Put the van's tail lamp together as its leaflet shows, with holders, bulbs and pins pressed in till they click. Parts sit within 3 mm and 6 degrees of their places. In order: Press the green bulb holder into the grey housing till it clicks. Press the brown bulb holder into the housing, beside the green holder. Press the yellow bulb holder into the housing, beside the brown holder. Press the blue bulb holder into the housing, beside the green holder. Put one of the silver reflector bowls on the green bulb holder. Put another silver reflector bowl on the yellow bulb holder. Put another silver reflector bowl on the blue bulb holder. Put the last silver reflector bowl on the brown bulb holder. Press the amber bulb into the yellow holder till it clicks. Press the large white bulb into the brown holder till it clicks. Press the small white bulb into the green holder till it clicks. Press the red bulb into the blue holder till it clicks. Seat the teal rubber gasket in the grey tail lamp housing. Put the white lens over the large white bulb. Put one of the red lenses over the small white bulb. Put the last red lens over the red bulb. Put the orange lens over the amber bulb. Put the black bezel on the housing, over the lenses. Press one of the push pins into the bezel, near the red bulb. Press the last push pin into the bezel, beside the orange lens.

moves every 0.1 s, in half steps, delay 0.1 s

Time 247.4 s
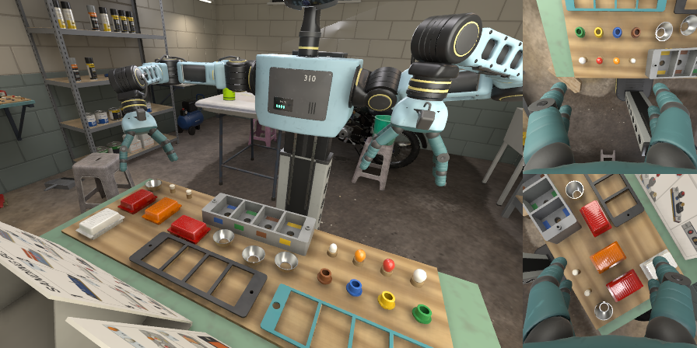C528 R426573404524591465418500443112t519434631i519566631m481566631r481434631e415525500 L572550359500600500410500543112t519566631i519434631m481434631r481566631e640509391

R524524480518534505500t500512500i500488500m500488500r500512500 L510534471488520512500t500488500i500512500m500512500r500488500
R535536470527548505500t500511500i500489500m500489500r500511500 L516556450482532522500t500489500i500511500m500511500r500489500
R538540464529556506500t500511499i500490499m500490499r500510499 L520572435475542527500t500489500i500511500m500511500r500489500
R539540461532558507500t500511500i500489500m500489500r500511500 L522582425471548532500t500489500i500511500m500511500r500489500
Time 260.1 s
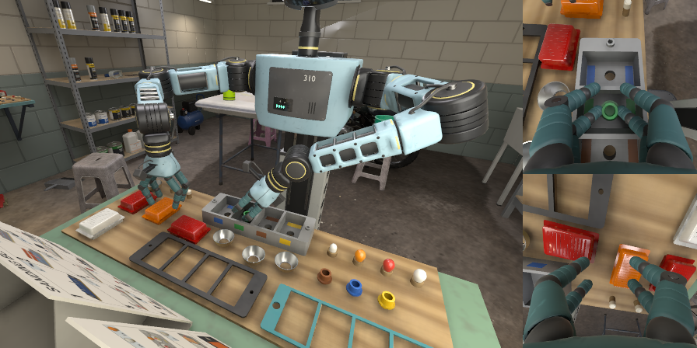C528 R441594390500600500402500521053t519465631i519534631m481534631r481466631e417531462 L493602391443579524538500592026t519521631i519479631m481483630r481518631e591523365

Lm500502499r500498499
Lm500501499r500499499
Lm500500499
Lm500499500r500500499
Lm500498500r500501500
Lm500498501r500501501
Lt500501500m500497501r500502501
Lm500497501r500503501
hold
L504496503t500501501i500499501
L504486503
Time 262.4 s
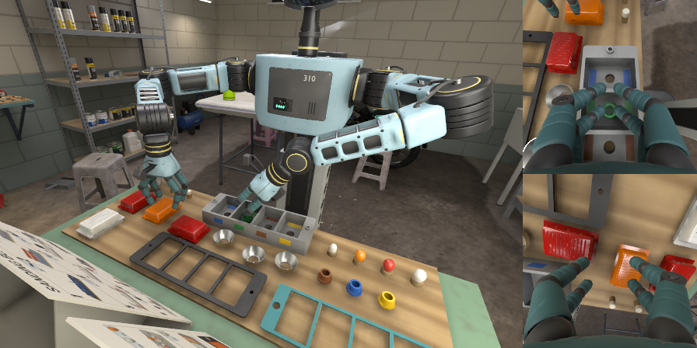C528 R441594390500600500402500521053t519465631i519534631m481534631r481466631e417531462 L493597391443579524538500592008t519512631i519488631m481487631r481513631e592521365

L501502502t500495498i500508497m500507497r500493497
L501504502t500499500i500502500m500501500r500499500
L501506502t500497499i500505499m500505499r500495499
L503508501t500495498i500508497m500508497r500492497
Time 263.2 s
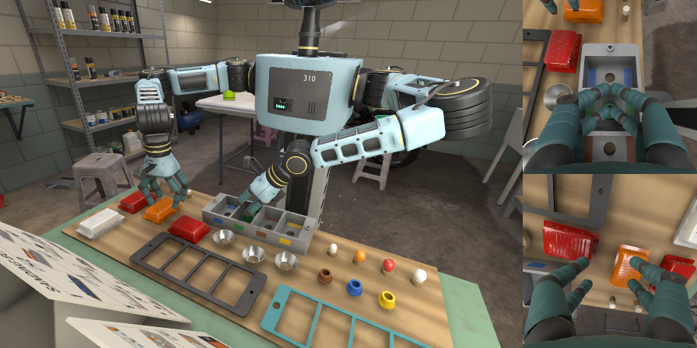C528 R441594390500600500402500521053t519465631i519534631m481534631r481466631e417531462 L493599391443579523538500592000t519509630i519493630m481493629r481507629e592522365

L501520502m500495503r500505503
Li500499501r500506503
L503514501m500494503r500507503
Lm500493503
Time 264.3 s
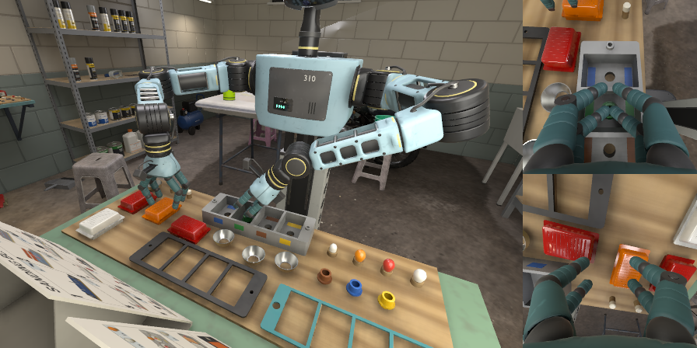C528 R441594390500600500402500521053t519465631i519534631m481534631r481466631e417531462 L493599391443579523538500592009t519513631i519488631m481490631r481511631e591523365

L522446481500498500500m500484500r500516500
L545436459500496500500m500502499r500498499
L570450433500492500500m500509499r500490499e592482516
L586472415500492500500m500508499r500491499
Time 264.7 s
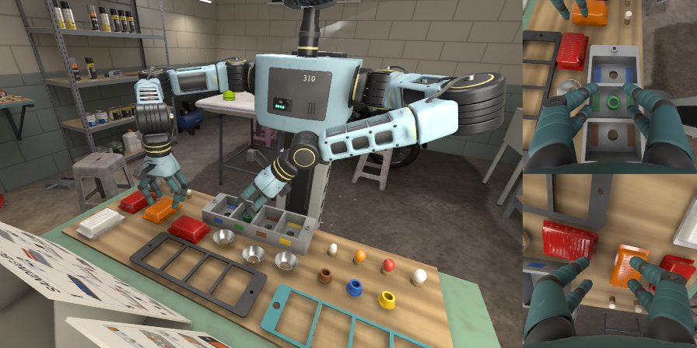C528 R440594390500600500402500521053t519465631i519534631m481534631r481466631e417531462 L497591387443579522537500593032t519525631i519476631m481469632r481532632e597519365

L594488404500490500500m500505499
L598496403500490500500
L599498402500490500500
L599500400500490500500
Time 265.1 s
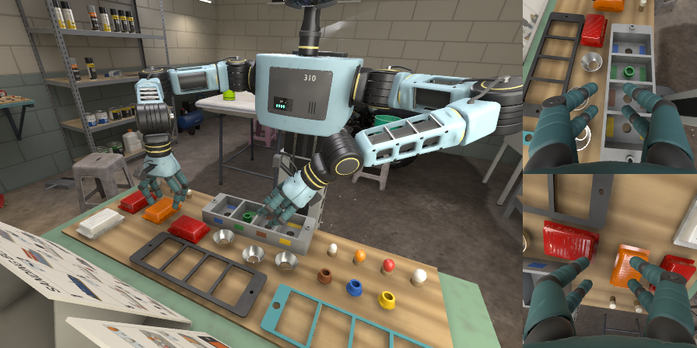C528 R441594390500600500402500521053t519465631i519534631m481534631r481466631e417531462 L512589371441579519531501595033t519525631i519476631m481475631r481525631e614520370

L599498400502488499500
L597498401499488498500
L589500409499490498500e539504526
L578504423499490498500e528504518
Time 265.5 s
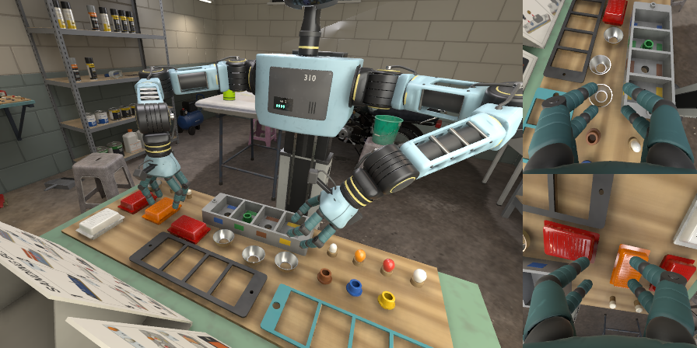C528 R441594390500600500402500521053t519465631i519534631m481534631r481466631e417531462 L528588354440578516525500597033t519525631i519476631m481475631r481525631e627523376

L556512445e513504509
L534520468e504506503
L515516486
hold
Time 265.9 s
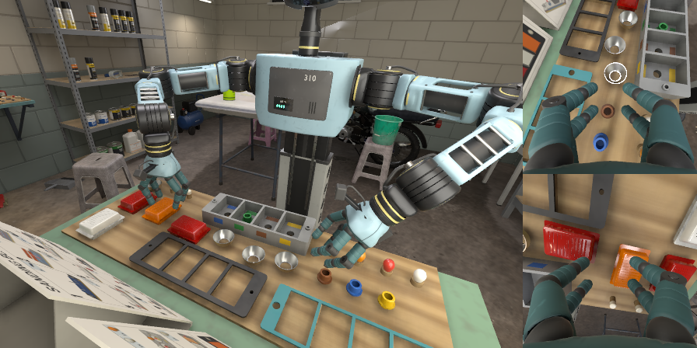C528 R441594390500600500402500521053t519465631i519534631m481534631r481466631e417531462 L537591345440579514522500598033t519525631i519476631m481475631r481525631e631524379

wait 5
L499498503
hold
hold
L498516501
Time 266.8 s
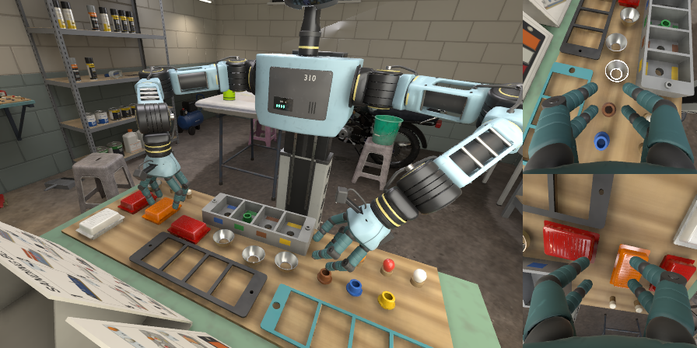C528 R441594390500600500402500521053t519465631i519534631m481534631r481466631e417531462 L538591344440579513522500598033t519525631i519476631m481475631r481525631e630524379

L498532501
L500550500
L500556500
L500550500
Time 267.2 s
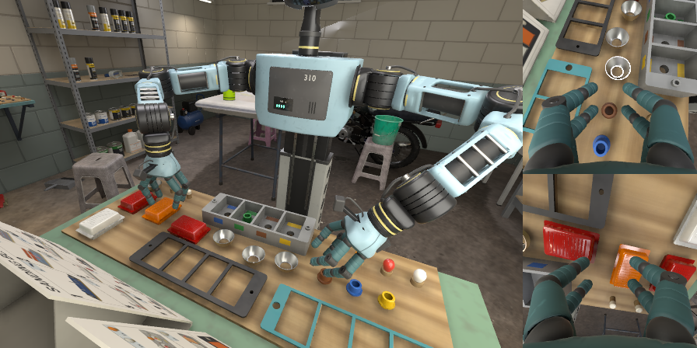C528 R441594390500600500402500521053t519465631i519534631m481534631r481466631e417531462 L537597344440579513522500598033t519525631i519476631m481475631r481525631e629525378

L501536502
L501520502
hold
hold
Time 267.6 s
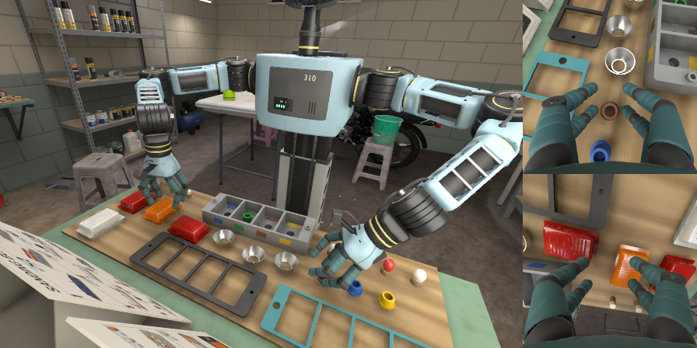C528 R441594390500600500402500521053t519465631i519534631m481534631r481466631e417531462 L537603344440579513522500598033t519525631i519476631m481475631r481525631e628528377

Lt500495500i500506500m500505500r500494500
hold
Lt500495500i500506500m500505500r500494500
Lt500496500m500505500r500495500
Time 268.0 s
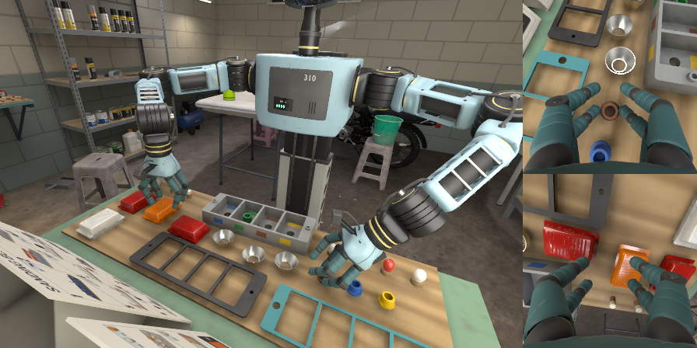C528 R441594390500600500402500521053t519465631i519534631m481534631r481466631e417531462 L537603344440579513522500598024t519520631i519480631m481479631r481521631e627528377

Lt500496499i500506498m500505499r500494498
Lt500494498i500510497m500510497r500490497
Lt500499500i500499500m500502500r500498500
Li500497501m500502500
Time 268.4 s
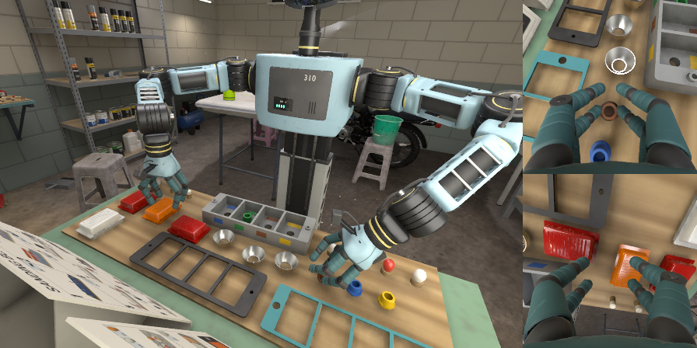C528 R441594390500600500402500521053t519465631i519534631m481534631r481466631e417531462 L537603344440579513522500598011t519515630i519488630m481482631r481517631e627528377

hold
Lm500503500
Lm500504499
Lr500497499
Lm500504499
L499488503m500504499
L499470503r500496499
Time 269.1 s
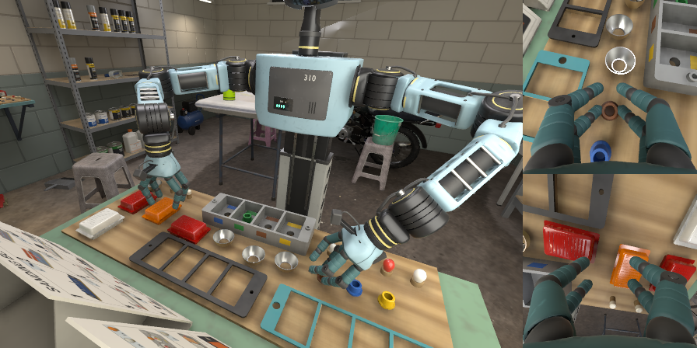C528 R441594390500600500402500521053t519465631i519534631m481534631r481466631e417531462 L537603344440579513522500598017t519516631i519484631m481482632r481518632e627528377

L498440505
L497412508m500505499r500496498
Re501502497 L484408527500504500500r500495498e511468508
L463428553500508500500
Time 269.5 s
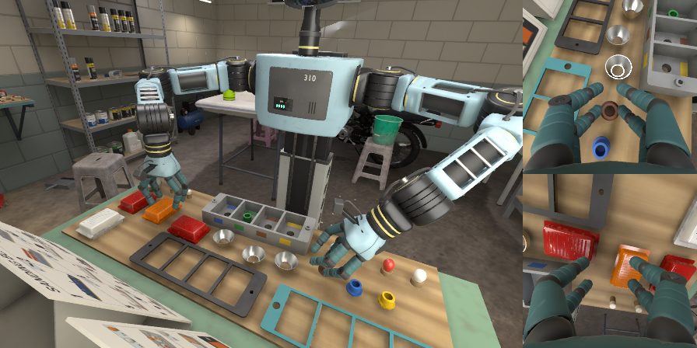C528 R441594390500600500402500521053t519465631i519534631m481534631r481466631e417531462 L537595344440579513521500598017t519516631i519484631m481482632r481518632e630526378

L443456580500510500500
L430480595500512500500
L426492601501512502500m500506498r500495498
L425498604501514502500r500494498
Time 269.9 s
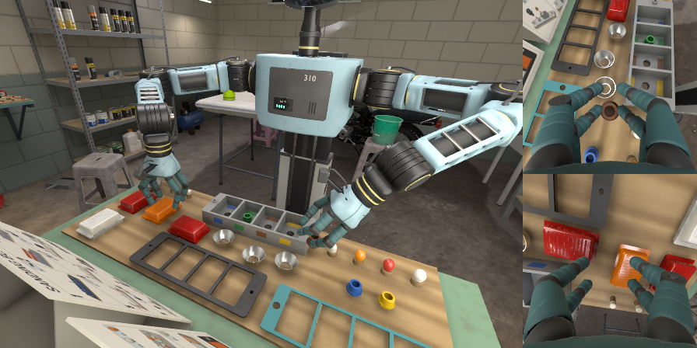C528 R441594390500600500402500521053t519465631i519534631m481534631r481466631e417531462 L529586355441579515526501597017t519516631i519484631m481482632r481518631e629522378

L428502605501514502500e445486468
L428502605500514500500
L434504598500512500500
L440506588501510502500m500506497
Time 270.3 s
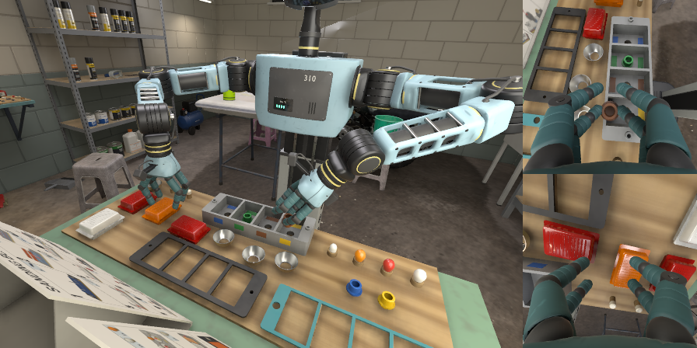C528 R441594390500600500402500521053t519465631i519534631m481534631r481466631e417531462 L517586372442579520533501594017t519516631i519484631m481482632r481518631e621520373

L455510568501508502500m500507497r500493498
L472516544
L486516522r500493499
L496512511
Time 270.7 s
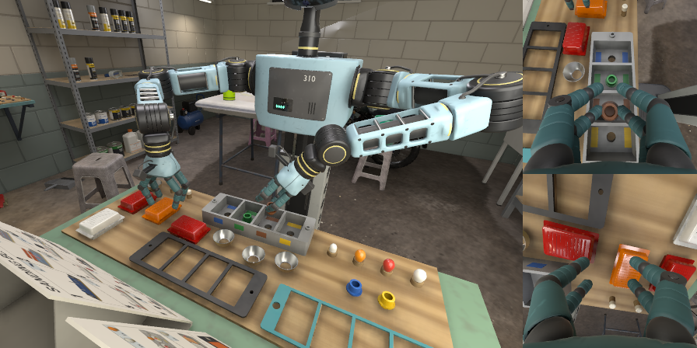C528 R441594390500600500402500521053t519465631i519534631m481534631r481466631e417531462 L508588384443579523538500593017t519516631i519484631m481483631r481518631e611519369

Lr500492498
Lm500507498
hold
hold
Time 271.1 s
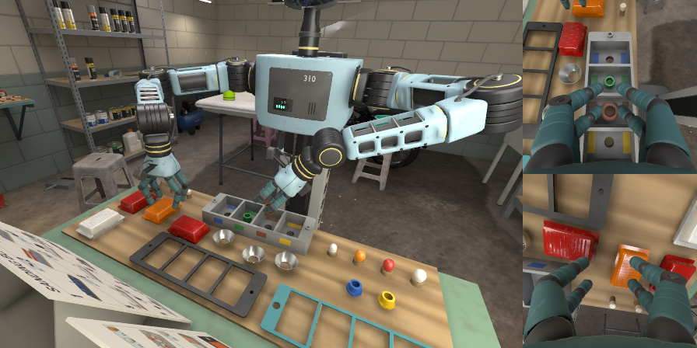C528 R441594390500600500402500521053t519465631i519534631m481534631r481466631e417531462 L507590385443579523538500592017t519516631i519484631m481483631r481518632e610519368

hold
Lm500508498r500491497
hold
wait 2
L502518499r500491497
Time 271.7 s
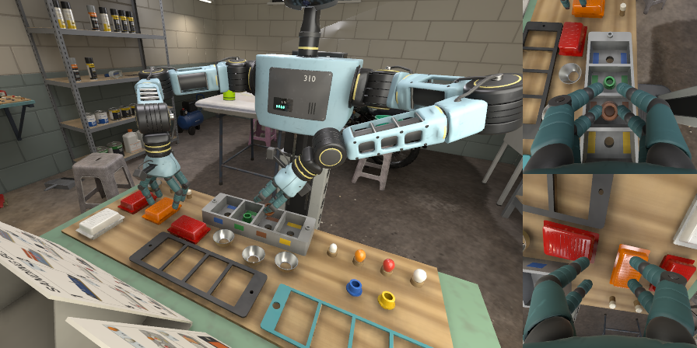C528 R441594390500600500402500521053t519465631i519534631m481534631r481466631e417531462 L507590385443579523538500592017t519516631i519484631m481482631r481518631e610519368

L502536499
L503552501m500509498
L503554501
L501546502m500509497
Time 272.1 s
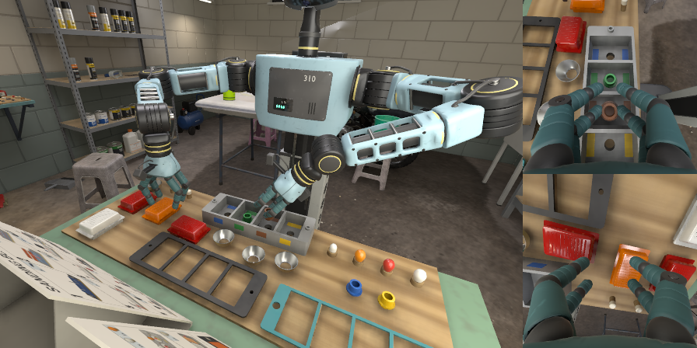C528 R441594390500600500402500521053t519465631i519534631m481534631r481466631e417531462 L507593385443579523538500592017t519516631i519484631m481482631r481517631e609521368

L503536501
Lr500490496
hold
L501504502m500510496
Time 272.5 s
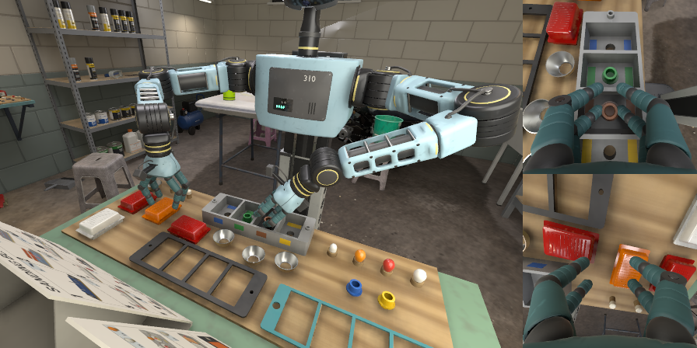C528 R441594390500600500402500521053t519465631i519534631m481534631r481466631e417531462 L507601385443579523538500592017t519516631i519484631m481483631r481517631e608525367

Lm500510497
L501502502
Lm500510497r500490497
hold
